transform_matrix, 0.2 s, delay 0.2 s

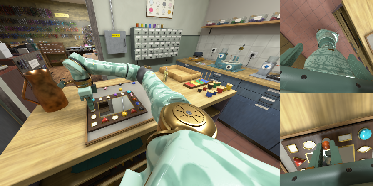R 461 -333 1119, 0 0 -100, 74 -67 0, 17. L 337 90 1392, 0 0 -100, 0 -100 0, 110. Base. Head -68 32. Camera 90 -83 1427, 33 -79 -52, -92 -38 0
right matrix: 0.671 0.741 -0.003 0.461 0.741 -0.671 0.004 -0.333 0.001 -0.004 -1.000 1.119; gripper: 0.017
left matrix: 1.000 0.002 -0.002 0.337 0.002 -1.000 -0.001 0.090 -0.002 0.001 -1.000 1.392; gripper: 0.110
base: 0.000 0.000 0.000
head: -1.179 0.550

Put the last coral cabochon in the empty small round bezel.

right matrix: 0.671 0.741 -0.003 0.461 0.741 -0.671 0.004 -0.333 0.001 -0.004 -1.000 1.105; gripper: 0.000
left matrix: 1.000 0.002 -0.001 0.337 0.002 -1.000 -0.001 0.090 -0.001 0.001 -1.000 1.392
head: -1.177 0.550
